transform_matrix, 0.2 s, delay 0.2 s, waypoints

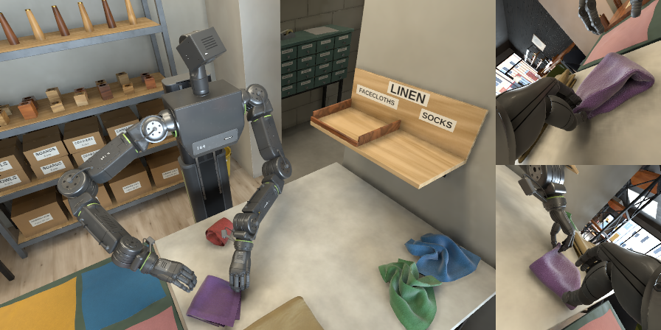R 491 -304 91, 22 25 -94, 64 69 34, 49, tips 13 8 105, 17 70 105, 3 70 105, -10 71 102, -23 73 92. L 548 -162 30, 22 -19 -96, -72 63 -29, 4, tips 13 -35 102, 18 -51 105, 3 -52 105, -11 -47 103, -23 -48 91. Base. Camera 1081 -342 907, -73 36 -58, 49 87 -8
right matrix: -0.739 0.636 0.225 0.491 0.674 0.694 0.253 -0.304 0.005 0.339 -0.941 0.091; gripper: 0.049; thumb: 0.013 0.008 0.105; index: 0.017 0.070 0.105; middle: 0.003 0.070 0.105; ring: -0.010 0.071 0.102; little: -0.023 0.073 0.092
left matrix: -0.658 -0.721 0.220 0.548 -0.753 0.629 -0.193 -0.162 0.001 -0.292 -0.956 0.030; gripper: 0.004; thumb: 0.013 -0.035 0.102; index: 0.018 -0.051 0.105; middle: 0.003 -0.052 0.105; ring: -0.011 -0.047 0.103; little: -0.023 -0.048 0.091
base: 0.000 0.000 0.000

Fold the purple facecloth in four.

right matrix: -0.739 0.636 0.225 0.490 0.674 0.694 0.252 -0.304 0.004 0.338 -0.941 0.091; little: -0.023 0.072 0.092
left matrix: -0.634 -0.715 0.294 0.548 -0.773 0.587 -0.240 -0.150 -0.001 -0.380 -0.925 0.090; gripper: 0.000; thumb: 0.014 -0.041 0.100; index: 0.018 -0.044 0.103; middle: 0.003 -0.049 0.104; ring: -0.011 -0.046 0.102; little: -0.023 -0.049 0.091
